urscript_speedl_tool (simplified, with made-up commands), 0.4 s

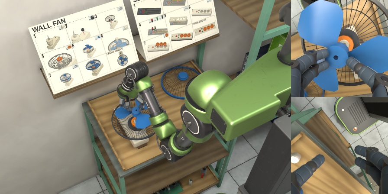R 461 1356 1001, -20 98 -9, -6 -11 -99, 52, tips 0 -35 146, 12 34 147, -12 34 147. L -67 1250 978, 22 97 -4, -97 23 3, 29, tips 0 20 146, 12 -27 146, -12 -25 147. Base. Camera 2354, -1 77 64, 100 1 0

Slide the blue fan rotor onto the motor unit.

right: speedl(in_tool([0.000, 0.000, 0.000, 0.00, 0.00, 0.00]), a=5)
right: rq_move(150)
right: set_thumb([0.000, 0.000, 0.000])
right: set_index([0.000, 0.000, 0.000])
right: set_middle([0.000, 0.000, 0.000])
left: speedl(in_tool([0.001, 0.004, 0.012, -0.03, -0.06, 0.01]), a=5)
left: rq_move(228)
left: set_thumb([0.000, 0.000, 0.000])
left: set_index([0.000, 0.000, 0.000])
left: set_middle([0.000, 0.000, 0.000])
set_base([0.000, 0.000, 0.000])
